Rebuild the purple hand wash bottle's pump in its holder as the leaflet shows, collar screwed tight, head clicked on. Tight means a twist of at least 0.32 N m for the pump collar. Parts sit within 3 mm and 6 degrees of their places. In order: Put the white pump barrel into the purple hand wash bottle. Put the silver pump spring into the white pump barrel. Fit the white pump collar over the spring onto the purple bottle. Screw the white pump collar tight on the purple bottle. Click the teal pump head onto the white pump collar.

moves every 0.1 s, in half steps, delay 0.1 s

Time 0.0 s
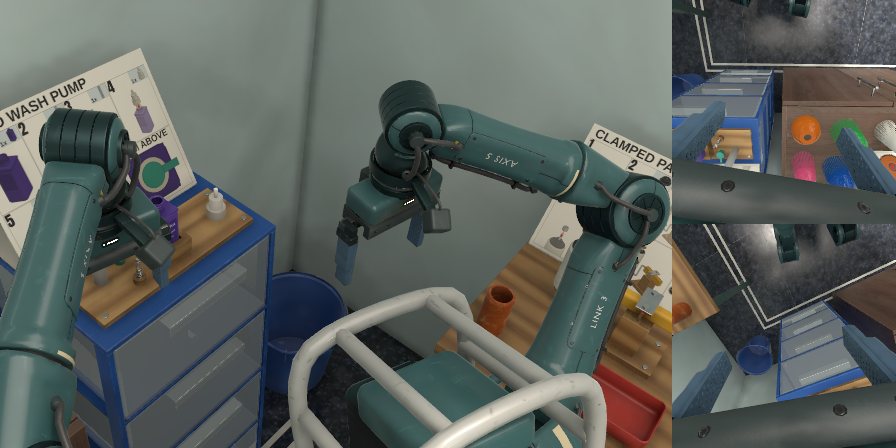C544 R532669412500600499423500436110e601641416 L456661380500600501424501435110e459631309

hold
B503499505
B510498517
B520497534
B530496551
B537495562
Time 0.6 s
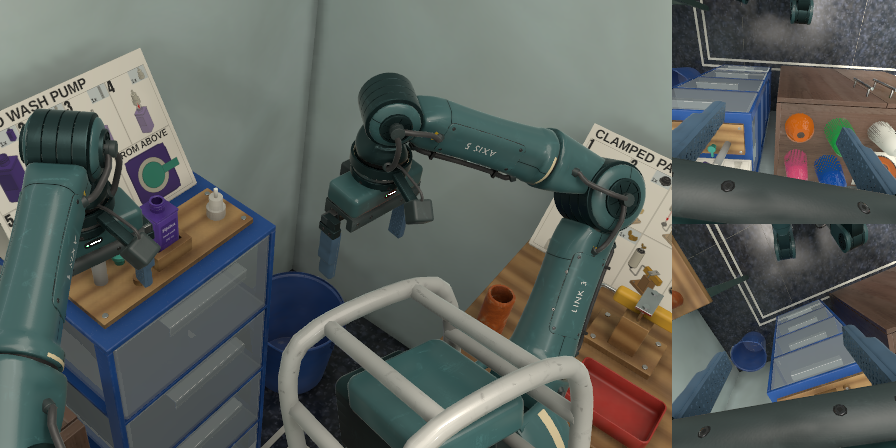C544 R524669416500600499428500431110e595641422 L450661379500600501428501431110e458631308

B542494569
B543494571
B540494567
B534495558
B527496546
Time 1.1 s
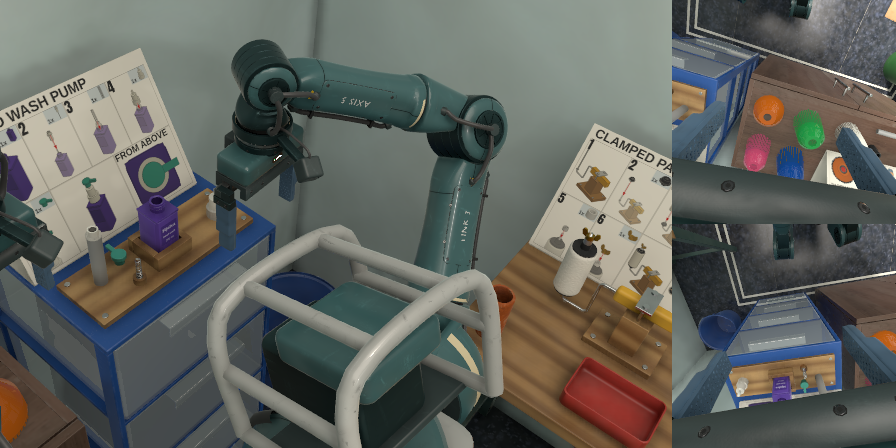C544 R489669426501600499446500416110e558641449 L427661372500600501447501415110e452631305

B518498531
hold
hold
hold
hold
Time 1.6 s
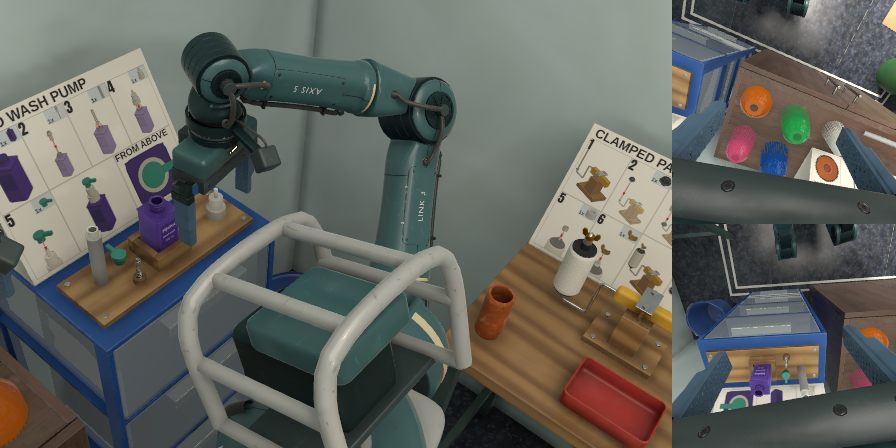C544 R479669426501600499453500412110e542641456 L421661368500600501453501412110e450631303

hold
hold
hold
R480502510500502500494
R459506522501502502476
R433520535501504502500e457500500
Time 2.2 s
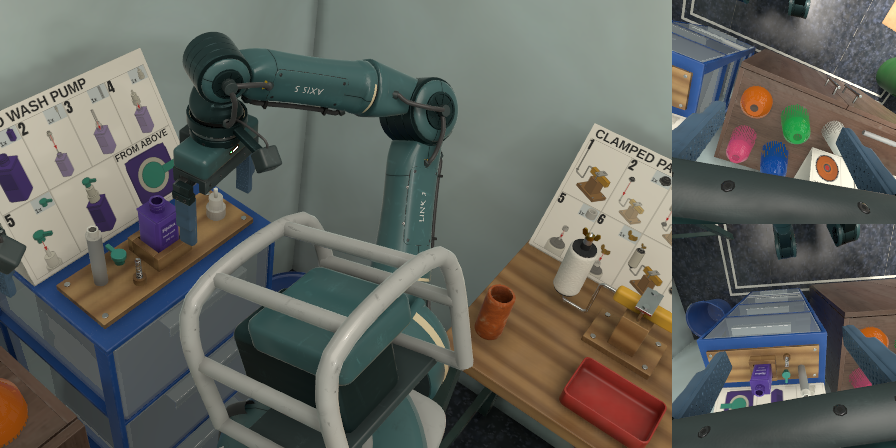C544 R478669427501600499452500412110e541641456 L421661368500600501453501412110e450631304

R416534543500506500465e447504501
R407544547500508500500e437508501
R406550548500508500460e434514503
R407554547501508502500e434516503
R412556546501508502467e434520501
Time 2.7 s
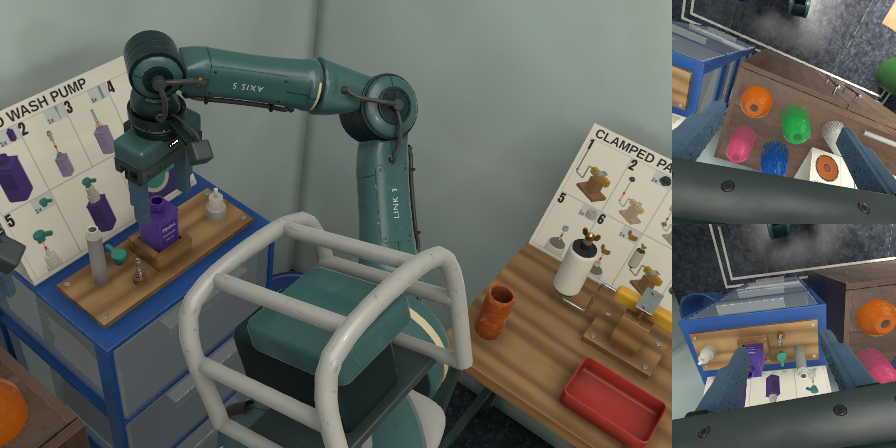C544 R457678438501600500448500415065e527643456 L421661368500600501453501412110e450631304

R412560546500510503500e433524499
R415562544498510501500e433528499
R420568540500508500500e433534499
R429572535501506502500e440534498
R451562525501504502500
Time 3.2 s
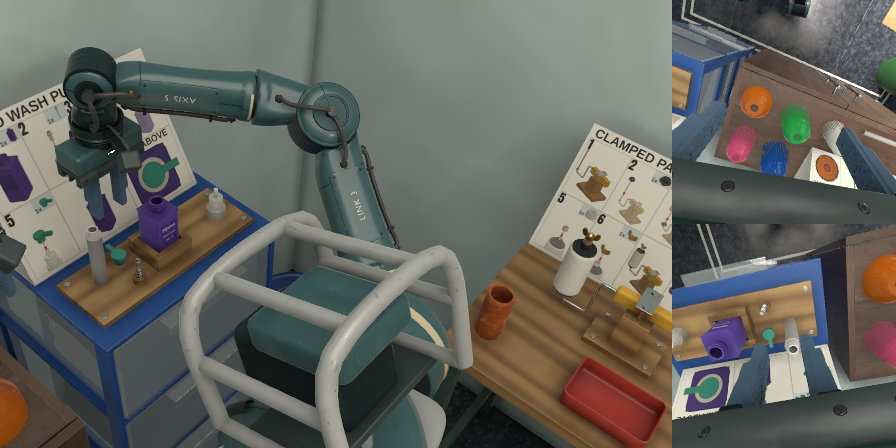C544 R435694450501600500441500419032e509650456 L421661368500600501453501412110e450631303

R471548515
R489526506
hold
hold
hold
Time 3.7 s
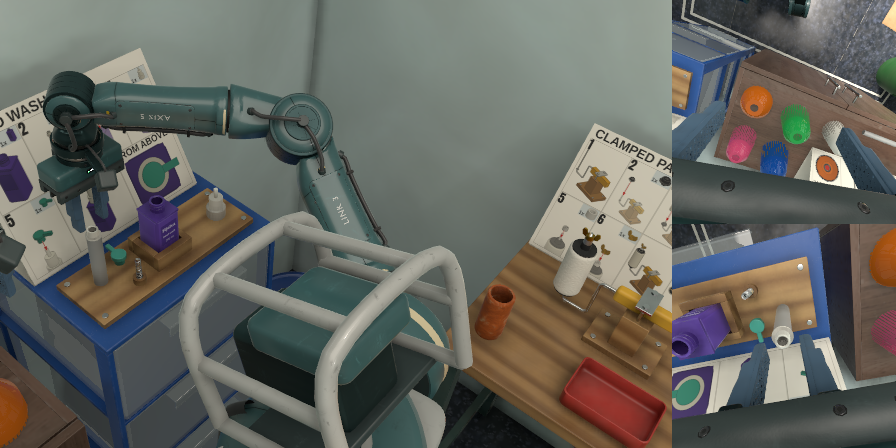C544 R428704453501600500440500420032e503654457 L421661368500600501453501412110e450631303

hold
R500500500500502500500
R498508501
R500520503
R501530504
R502532503
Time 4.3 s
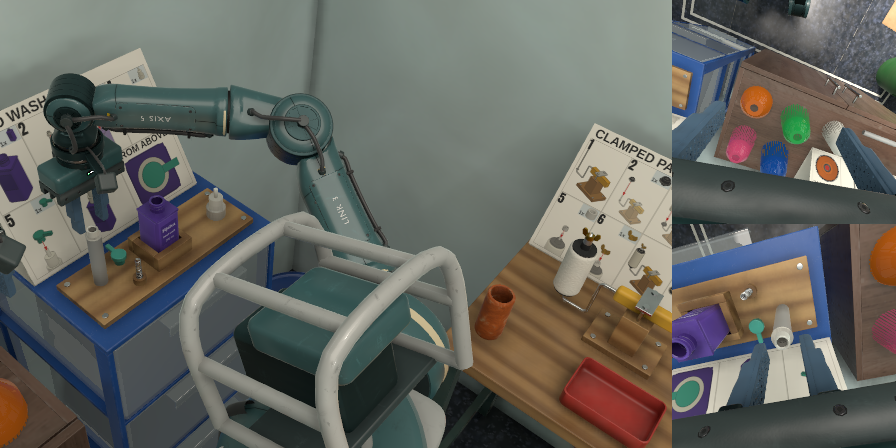C544 R428706453500600500439500421032e503655457 L421661368500600501453501412110e450631304

R500524500
hold
R500502500
R500500500498500501481
hold
